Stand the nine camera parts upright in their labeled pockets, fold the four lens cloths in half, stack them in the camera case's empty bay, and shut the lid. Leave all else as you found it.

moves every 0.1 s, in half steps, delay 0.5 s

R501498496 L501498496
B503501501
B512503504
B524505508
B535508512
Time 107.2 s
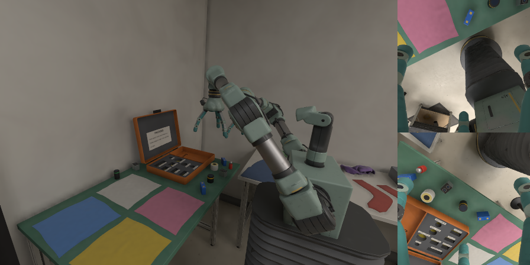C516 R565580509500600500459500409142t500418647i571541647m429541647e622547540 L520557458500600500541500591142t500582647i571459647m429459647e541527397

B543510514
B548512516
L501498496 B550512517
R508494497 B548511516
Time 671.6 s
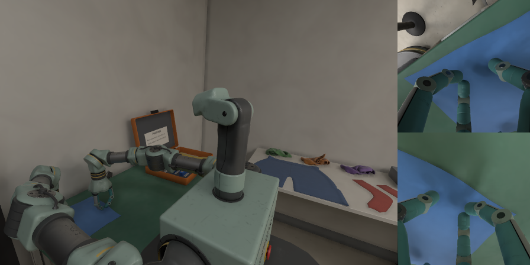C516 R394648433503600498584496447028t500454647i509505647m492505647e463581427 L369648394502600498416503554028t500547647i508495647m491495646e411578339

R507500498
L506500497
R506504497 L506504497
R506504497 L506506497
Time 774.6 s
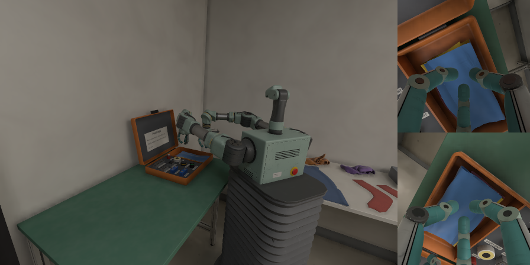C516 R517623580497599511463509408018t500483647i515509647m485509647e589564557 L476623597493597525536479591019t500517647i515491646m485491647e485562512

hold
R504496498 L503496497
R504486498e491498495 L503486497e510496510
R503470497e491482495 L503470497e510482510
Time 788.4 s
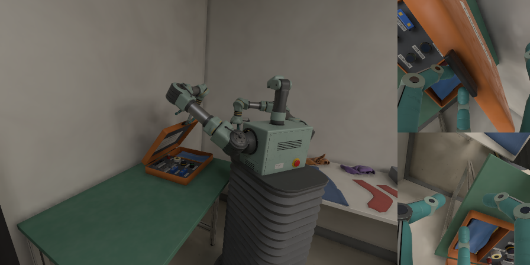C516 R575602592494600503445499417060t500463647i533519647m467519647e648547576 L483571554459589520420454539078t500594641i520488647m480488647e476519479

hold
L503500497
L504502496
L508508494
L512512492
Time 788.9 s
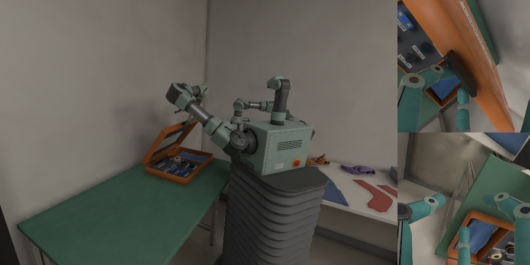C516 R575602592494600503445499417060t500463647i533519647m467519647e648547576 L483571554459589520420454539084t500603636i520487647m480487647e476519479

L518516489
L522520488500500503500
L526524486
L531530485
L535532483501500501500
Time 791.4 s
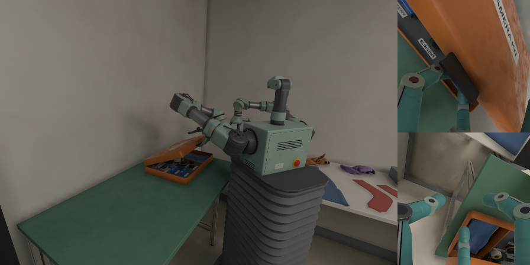C516 R575602592494600503445499417060t500463647i533519647m467519647e648547576 L507607542453585523423448537084t500603636i520487647m480488647e478533496

L510554493501500501500
L508550494
L507546496501500501500
L505542494500500503500
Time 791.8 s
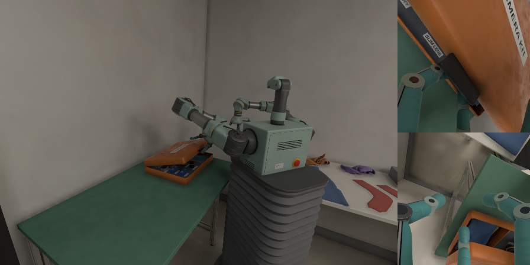C516 R575602592494600503445499417060t500463647i533519647m467519647e648547576 L511617541451584524424446536084t500603636i520487647m480487647e480539502

L504538496
L503534497
L503530497501500501500
L501524499
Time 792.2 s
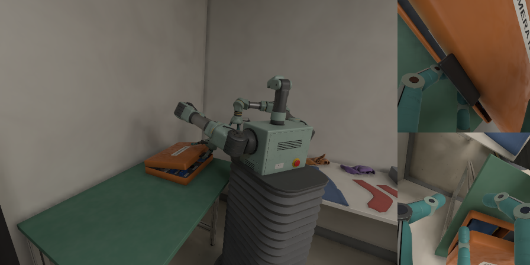C516 R575602592494600503445499417060t500463647i533519647m467519647e648547576 L513626540450583524425445536084t500603636i520487647m480487647e482546507

L500520497
L500518497
L500516497
L501512499
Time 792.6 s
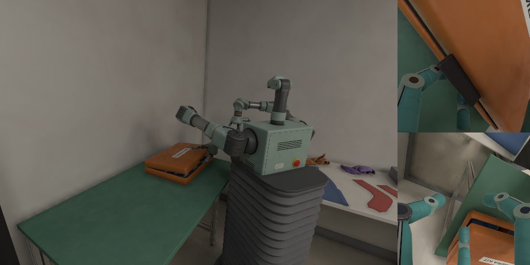C516 R575602592494600503445499417060t500463647i533519647m467519647e648547576 L514634539449583524426444536085t500603636i520487647m480487647e484551511

L501510499501500501500
L501508499
L501508496
L500506497
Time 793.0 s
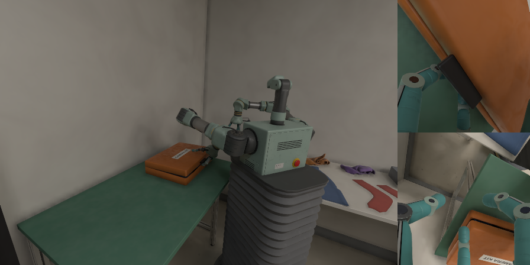C516 R575602592494600503445499417060t500463647i533519647m467519647e648547576 L514638539449582525426443536084t500603636i521488647m480488647e485554512

L500504497
hold
hold
hold
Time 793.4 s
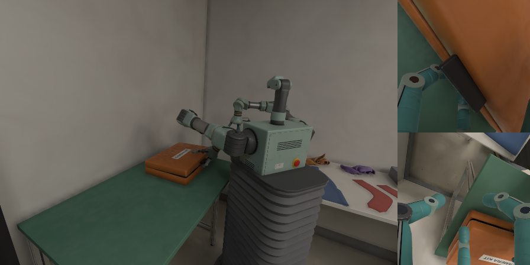C516 R575602592494600503445499417060t500463647i533519647m467519647e648547576 L514640540448582525426443536084t500603636i521488647m480488647e485556513

L504496496
L510496493
L518496489
L526496486
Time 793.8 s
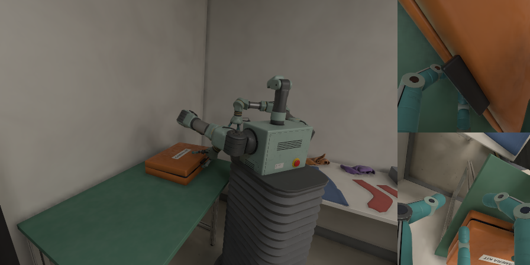C516 R575602592494600503445499417060t500463647i533519647m467519647e648547576 L514641539448582525426443536084t500603636i521488647m480488647e485557513

L535492483
L538486480499500499500
L529468483496500493500
L518450489494502489500
L504436496492500485500
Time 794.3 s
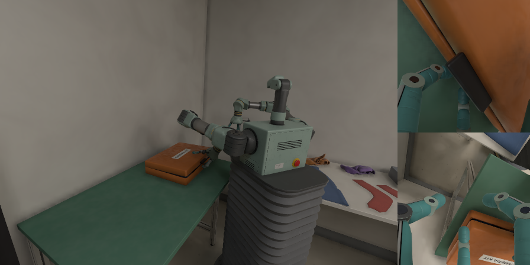C516 R575602592494600503445499417060t500463647i533519647m467519647e648547576 L515641538448582525426443535084t500603636i521488647m480488647e486557514

L499434499494500483500e462456456
L496436499492500485500
L496438499494500486500
L497442500492500488500
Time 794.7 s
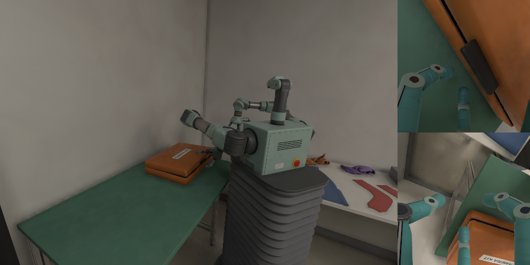C516 R575602592494600503445499417060t500463647i533519647m467519647e648547576 L521638536450583524425444536084t500603636i521488647m480488647e490557517

L499448501495500487500
L499464501
L499480499
hold
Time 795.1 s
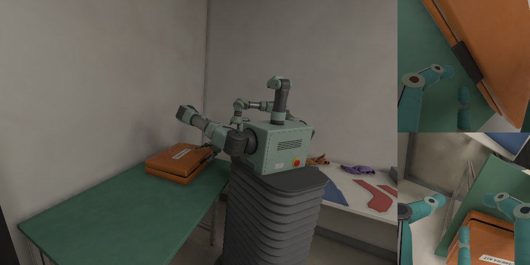C516 R575602592494600503445499417060t500463647i533519647m467519647e648546576 L521628536458588521421453539084t500603636i521488647m480488647e484549510

hold
hold
L497498500497502497500t500474511i495503500m505503500
L492498503496504493500
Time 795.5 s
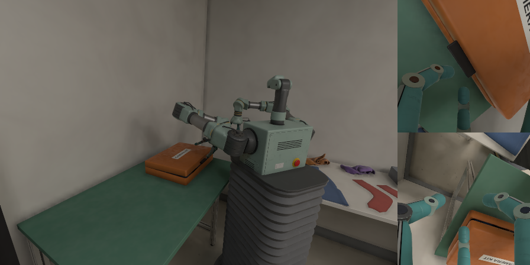C516 R575602592494600503445499417060t500463647i533519647m467519647e648546576 L521620536463591518418459540084t500603636i521488647m480488647e480545504

L487498505495504490500i495503500m505503500
L485500505494504489500t500486502i495503500m505503500
L485498505494506489500t500483501i495503500m505503500
L485498505494506489500t500484500i495503500m505503500
L485498505494506489500t500487499i495503499m505503499
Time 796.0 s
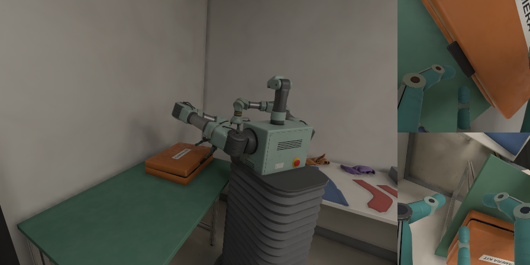C516 R575602592494600503445499417060t500463647i533519647m467519647e648546576 L520620536464592517418460541071t500589643i518489647m482489647e479544504

L485498505494506489500t500490499i495503499m505503499
L486498506492506488500t500492500i495503500m505503500
L485498508492506488500t500494500
L485498508492506488500t500494500i496502500m504502500
